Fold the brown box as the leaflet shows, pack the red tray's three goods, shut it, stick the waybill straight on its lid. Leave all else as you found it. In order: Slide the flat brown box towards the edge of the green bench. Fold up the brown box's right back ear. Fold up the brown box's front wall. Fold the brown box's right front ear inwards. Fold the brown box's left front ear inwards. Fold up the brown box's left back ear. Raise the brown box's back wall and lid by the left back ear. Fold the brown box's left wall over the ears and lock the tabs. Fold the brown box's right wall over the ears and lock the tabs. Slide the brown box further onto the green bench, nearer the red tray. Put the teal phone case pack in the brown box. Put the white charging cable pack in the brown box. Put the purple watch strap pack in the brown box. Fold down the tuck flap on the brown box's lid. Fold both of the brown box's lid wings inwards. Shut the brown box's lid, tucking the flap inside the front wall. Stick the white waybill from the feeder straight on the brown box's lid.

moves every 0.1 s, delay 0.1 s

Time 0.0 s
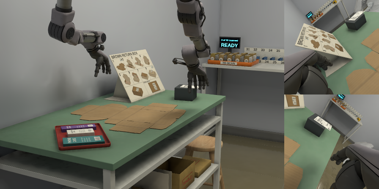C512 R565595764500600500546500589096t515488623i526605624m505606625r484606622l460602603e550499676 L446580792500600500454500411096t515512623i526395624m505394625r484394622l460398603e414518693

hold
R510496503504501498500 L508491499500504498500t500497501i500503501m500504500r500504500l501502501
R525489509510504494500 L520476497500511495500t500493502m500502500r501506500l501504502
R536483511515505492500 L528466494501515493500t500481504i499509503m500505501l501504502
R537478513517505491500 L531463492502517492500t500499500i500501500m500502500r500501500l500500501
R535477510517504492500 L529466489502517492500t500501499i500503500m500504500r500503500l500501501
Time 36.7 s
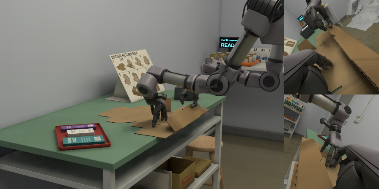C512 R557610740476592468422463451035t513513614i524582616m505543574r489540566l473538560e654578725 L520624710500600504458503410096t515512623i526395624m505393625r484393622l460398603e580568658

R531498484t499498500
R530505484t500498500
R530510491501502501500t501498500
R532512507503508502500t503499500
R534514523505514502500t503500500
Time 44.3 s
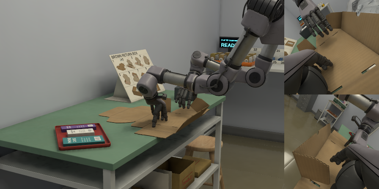C512 R560617752498600496452496412096t515488623i525601626m505606625r484606622l460602603e636574732 L520624710500600503457503410096t515513622i526395624m505393624r484393622l460398603e580568658

R502522499503500499500
R502512500
hold
Ri501505498
R503506499i501506498m500499502
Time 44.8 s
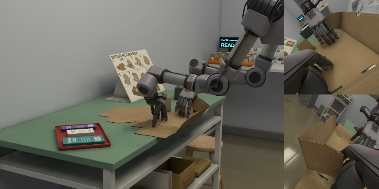C512 R560623752499600499452498412096t515488623i525601626m505607624r484606622l460602603e636574731 L520624710500600503457503410096t515512623i526395624m505393625r484393622l460398603e580568658

Ri501507498
R503507499
R504510499i500501500
R505512499t501500500 Lm500513504
R506514499i500498501m500499502
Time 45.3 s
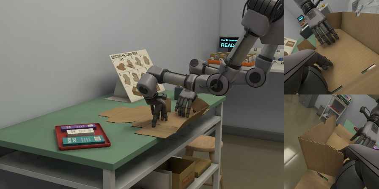C512 R560624752498600498452497412096t515488623i526608624m505607624r484606622l460602603e636575732 L520624710500600503457503410096t515513622i526395624m505393625r484393622l460398603e580568658

R507515499
Rm500499503
hold
hold
R507516498 L505500495
R507517498 L505482492498498499500
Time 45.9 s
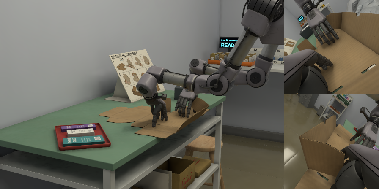C512 R560624753497600498453497412096t515488623i526606624m505607625r484606622l460602603e637575731 L521623710501600503457503410096t514510623i526395624m505396627r484393622l460398603e581568658

Rm500498503 L504472486501495498500t499498500
L503471479506491497500t501503500m500494498
Rm500497503 L504478472509488495500t501504500m500489497
L504484468511487493500m500490497
Rt501500499 L504487468511487493500m500494498
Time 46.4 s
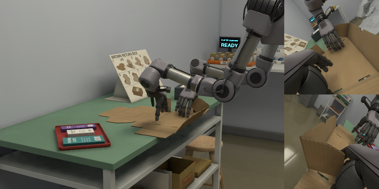C512 R560623753497600498452497412096t515488623i526606624m505608625r484606622l460602603e637575732 L522611700506599515473516405096t515512623i526395625m505396626r484393622l460398603e585574643

L505488470511488494500
Rm500496503 L504492480508492496500
Rt502502501 L503497492
Rt502505502 L502500498
Rt502506502
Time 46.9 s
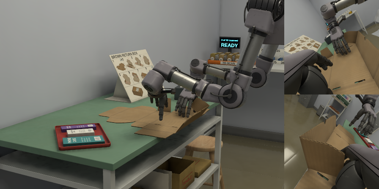C512 R560623753497600498452497412096t515488622i526606624m505608625r484606622l460602603e637575732 L524607693508596526485527405096t515512623i526395625m505393625r484394622l460398603e587575627

Rm500495502
hold
Rt502504501
Rm500494503 L502501497
hold
Rm500493503 L502502497
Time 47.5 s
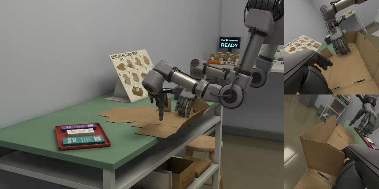C512 R560624753497600499452498412096t515489623i526606624m505609625r484606622l460602603e637575731 L524607693508596526485527405096t515512623i526395625m505393625r484394622l460398603e587575627

Rt503503500m500492503
hold
hold
Rt503504501m500491503 Lm500504500r500501500
Lm500524497r501516501l501505503
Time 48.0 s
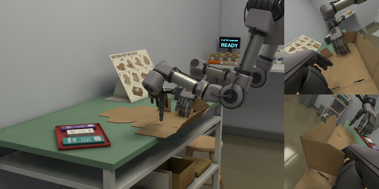C512 R560624753497600499453498412096t515488622i526606624m505609625r484606622l460602603e637575732 L524607693508596526485527405096t515512623i526395625m505393625r484394622l460398603e587575627

Rm500490503 Lm500551480r504544492l506528506
Lm500555457r505562464l512557491
Lm500534457r503547447l511558461
Lm500512474r501520455l506533454
Rm500490503 Lm500503492r500501481l501507470
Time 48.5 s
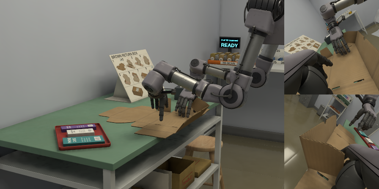C512 R560624753497600499453497412096t515488622i526606624m505608625r484606622l460602603e637575731 L524607693508596526485527405072t515512623i526395625m505455582r489460579l473462582e587575627

Lm500501495r500500494l499498488
Rm500489504 Lr500500497l500500495
L502501496500499500500t500499501i500502501
L506504483502493499500t500495501i499505501r500500499
Rm500488504 L511508469505487498500t500492501i499508501
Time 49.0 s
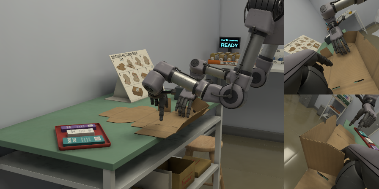C512 R560623753497600499453497412096t515488622i526606624m505608625r484606622l460602603e637575731 L524607692508596527486528405071t515512623i526396625m505456575r489460566l473463560e589575624

Rt502504501 L516512461506484498500t500490501i499510500
L519513464506483498500t500489501i499510500
Rm500488503 L524514472505483499500i499510496
L529516479503483499500i499510491
Rm500488503 L531517491501485500500t500498496i500505493
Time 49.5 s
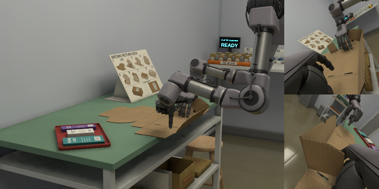C512 R560623753497600498453497412096t515487622i526606624m505607625r484606622l460602603e637575732 L533613677501593537514537408047t515497626i524413624m505456575r489460566l473463560e608572599

L530517502500487500500t500495492i500503494
Rm500488503 L524516521500492500500t500493493i500501498
L514514534t500489501i499510497m500500498r500500499l500499499
L496508531500502500500t500502502i500500499m500500499r500500501l500499500
Rm500487503 L482502518500506500500t500500495i500498500r500500501
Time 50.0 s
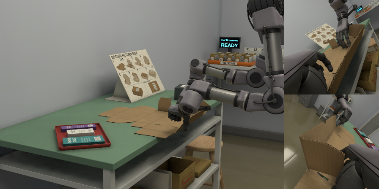C512 R560624753497600498453497412096t515487622i526606624m505607625r484606622l460602603e636575731 L543621686496592538528537412033t515487621i524423615m505456574r489460566l473462559e622577615

Rt502504501 L475498513499512500500t500498497i500501500r500500499l500500499
Rm500486504 L479498518500517500500t500495499i500505500m500500498r500500497l500500498
L485497525501519500500t499501498i500498500m500500501r500500499l500501500
L491496528502519500500t499502496r500500501l500500501
L498495525502516500500t499503495
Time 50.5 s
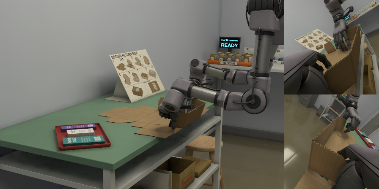C512 R560624752497600498452497412096t515487622i526606624m505607625r484606622l460602603e637575732 L533620696505592538505538408035t516488617i524421616m505456573r489460565l473463559e601578626

L504494517502512499500
L508494512502510499500t500499498
Rm500486504 L509492512503510499500
L513491510503510499500
L516489507502510499500t500499500
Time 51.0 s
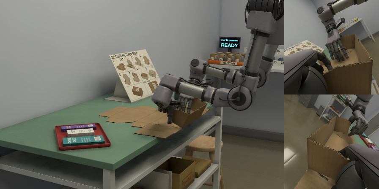C512 R560623753497600498453497412096t515487622i526606624m505607625r484606622l460602603e637575732 L535616706514590541486542411038t515490613i524418616m505456574r489460566l473462559e596577634

L518488506502510499500
Rm500485503 L520488506502510499500t500499501
L525493506502511499500
L529498506502513499500t500498501
L529503505502511498500
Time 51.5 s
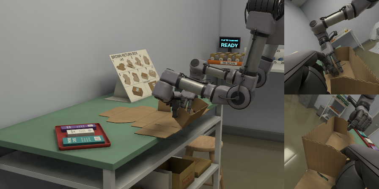C512 R560623752497600498453497412096t515487622i526606624m505607625r484606622l460602603e637575732 L545610710522589541469546417038t515490614i524418616m505456574r489460566l473462559e598577640

L525506502502507498500t501499501
L521507498
L516506497
Rt501505501 L510504498
hold
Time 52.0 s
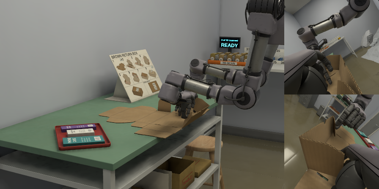C512 R560623752497600498453497412096t515487622i526606624m505607625r484606622l460602603e637575732 L555613711527587541463548421037t515489615i524418616m505456574r489460566l473462559e604578642

Lt501500500
hold
Lt501500500
L498499499
L488493501499498500500
L477489499498495501500
L470490491497490502500
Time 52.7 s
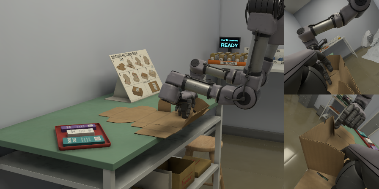C512 R560623752497600498452497412096t515487622i526606624m505607625r484606622l460602603e637575732 L552611712526588540465548420037t516489615i524418616m505456574r489460566l473462559e600577642

L470494482496486502500
L474498472495484501500
Rm500485503 L474502470495485501500t499501500
L467504478496490501500
L458504488497494501500
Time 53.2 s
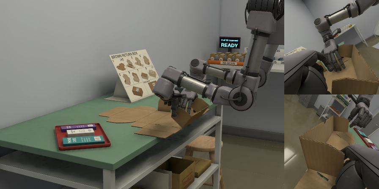C512 R560624752497600498452497412096t515487622i526606624m505607625r484606622l460602603e637575732 L536609701515591538484540410037t516489615i524418616m505456574r489460566l473462559e594577629

L454505494498495501500
L454507497498496501500
L456509501499496500500
Rm500484503 L454510505499496500500
L455512507500496500500
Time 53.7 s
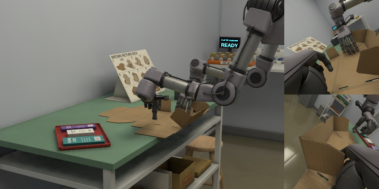C512 R560624752497600498452497412096t515487622i526606624m505607625r484606622l460602603e637575732 L512612699512592537491538408037t515490615i524418616m505456574r489460566l473462559e574570633

L459512507500497501500
L470514505499497501500
L481516504
L493520502
L500518501
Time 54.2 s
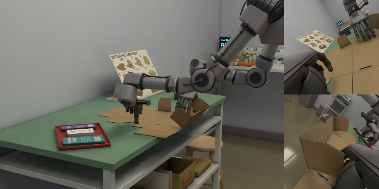C512 R560624752497600498452497412096t515487622i526606624m505607625r484606622l460602603e637575731 L495619702510592537495537407037t515490615i524418616m505456574r489460566l473462559e559560641

L503512499
hold
Rm500484504
hold
hold
L502501499
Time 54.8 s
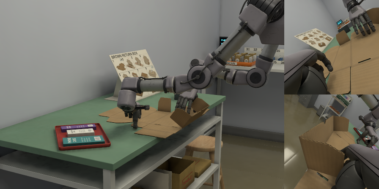C512 R560623752497600498452497412096t515487622i526606624m505607625r484606622l460602603e637575732 L495623703509593537495537407037t515490615i524418616m505456574r489460566l473462559e559560642

L503501501
L504501503
L504501503
L504501503
L504500502
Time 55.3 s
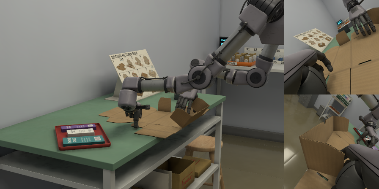C512 R560623752497600498452497412096t515487622i526606624m505607625r484606622l460602603e637575732 L496623705509593537495537407037t515490615i524418616m505456574r489460566l473462559e559560643

L504501503
L504501503500499500500
Rm500484503 L504500504t501499500
L505501505
L502501498
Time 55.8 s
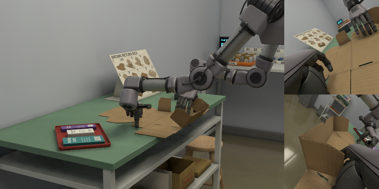C512 R560624752496600498452497412096t515486622i526606624m505606625r484606622l460602603e637575732 L496623706508593536495536407039t514492615i524418616m505456574r489460566l473462559e561561644

Lt502497499
L502502498t502497499
hold
Lt502497499
hold
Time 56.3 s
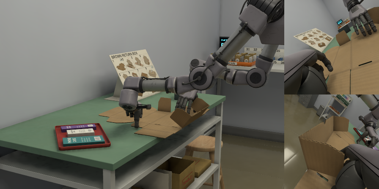C512 R560624752497600498452497412096t515487622i526606624m505606625r484606622l460602603e637575732 L496623705509593536495537407038t515490615i524418616m505456574r489460566l473462559e561561643

hold
L502499501
L503498501
L503495502
L504493502
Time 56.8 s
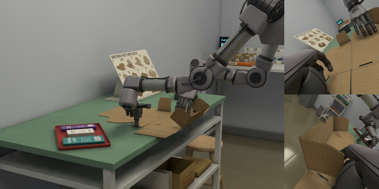C512 R560624752497600498452497412096t515486622i526606624m505606625r484606622l460602603e637575732 L496622705509593536495537407037t515489614i524418616m505456574r489460566l473462559e561561643

Rm500486503 L504491503
L505489503
Rm500486504 L505487505
Rt500506501 L506485507
L507484509
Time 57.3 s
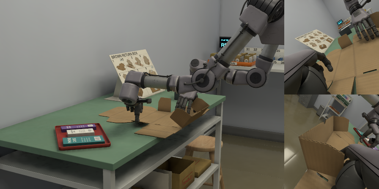C512 R560623752496600498452497412096t515487622i526606624m505606625r484606622l460602603e637575732 L497615707508593536495537407037t516489614i524418616m505456574r489460566l473462559e563563642

L509484512
L510486514
L511490515t501498500
Rt501506502 L512494516
L512499517t500499501
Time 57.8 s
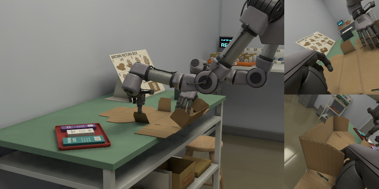C512 R560623752496600498452496412096t515487622i526606624m505606625r484606622l460602603e637575732 L500607713508593536495536407036t516488613i524418616m505456574r489460566l473462559e567565646

Rm500486503 L513503519
Rt500506501 L515506521502500499500t499500502
Rm500488503 L518510524t497501503
Rm500488503 L519513526t495505504
Rt500506501 L517517526t494509504
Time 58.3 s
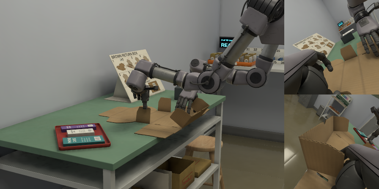C512 R560623752497600498452497412096t515487622i526606624m505607625r484606622l460602603e637575731 L506608725509593536495537407033t517485614i524418616m505456574r489460566l473462559e571565654

L514516527t496507502
L511516524t498504501
L509519520
L506519513
L504517509t501499499
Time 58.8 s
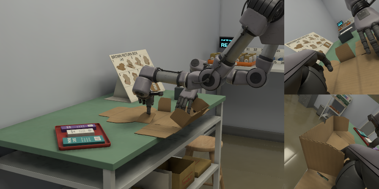C512 R560623753497600498452497412096t515488622i526606624m505607625r484606622l460602603e637575731 L510616736509592537495538408041t513493616i524418616m505456574r489460566l473462559e572563662

L502513505t501498499
Rt501505501 L501509502t502498498
Rm500485503 L501506500t502498499
hold
Lt501499500
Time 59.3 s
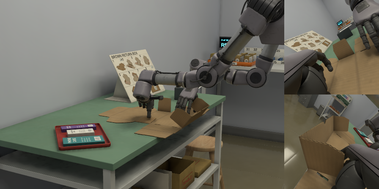C512 R560624752497600498452497412096t515487622i526606624m505607625r484606622l460602603e637575732 L510620738509592537495538407037t515489614i524418616m505456574r489460566l473462559e570561663

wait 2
L499495497498500501500t500497497i500502497
L496488494496499502500t500495500i500504500m500500499
L491485489495498502500t501486498i499514497m500500497r500500498l500500498
L487486484494498502500t501482497i499518495r500500497
L483489480493497503500t501477493i498522491m500500497r500500497l500500497
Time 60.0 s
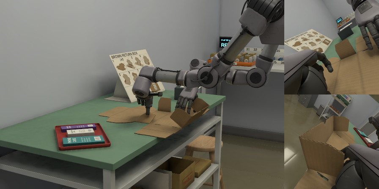C512 R560624752497600498452497412096t515487622i526606624m505607625r484606622l460602603e637575731 L507615735506595532496532405023t516480612i523428613m505456573r489460565l473462558e571561663

Rm500485504 L482492478492497503500t502478487i499519486m500500497r500500497
L483497475492497502500t499507499i501493501m500500503r500500503l500500502
L484501475493497502500t499513502i501487505
L491505477495498502500
Rm500484503 L497506479496499501500m500500501
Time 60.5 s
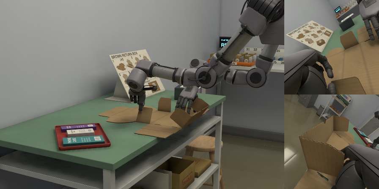C512 R560623753497600498452497412096t515487622i526606624m505607625r484606622l460602603e637575732 L498613724501598520500520402012t516472607i523434609m505456574r489460566l473462559e568561659

L502505487
L502503494
hold
Lt500499500i500502500
Lt500495500i500505500
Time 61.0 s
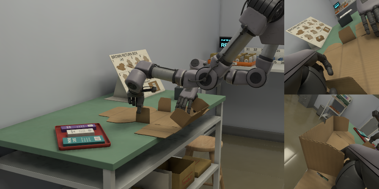C512 R560623752497600498452497412096t515487622i526606624m505607625r484606622l460602603e637575732 L497614719500598518500518402016t516475608i523432610m505456574r489460566l473462559e569562657

hold
Li500505500
Li500505500
Li500505500
Lt500498501i500505500
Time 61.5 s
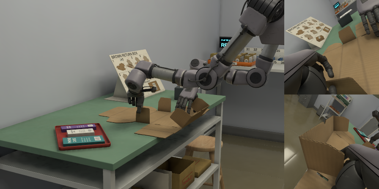C512 R560623752497600498452497412096t515487622i526606624m505607625r484606622l460602603e637575732 L497614719500598518500518402007t516470608i522440610m505456574r489460566l473462559e569562657

Lt500497501i500505500
Lt500496500i500505500
Lt500496500i500505500
Lt500496500i500505500
Lt500496500
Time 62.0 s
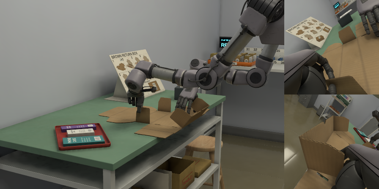C512 R560623752497600498452497412096t515487622i526606624m505607625r484606622l460602603e637575732 L497614719500598518500518402000t516466609i521447610m505456574r489460566l473462559e569562657

Lt500496500
Lt500495497i499505497r500500499
Rm500483503 Lt502486492i499514490m500500497r500500497l500500498
Lt504478485i499520482
Rm500483504 Lt505476483i499521480m500500497r500500497l500500497
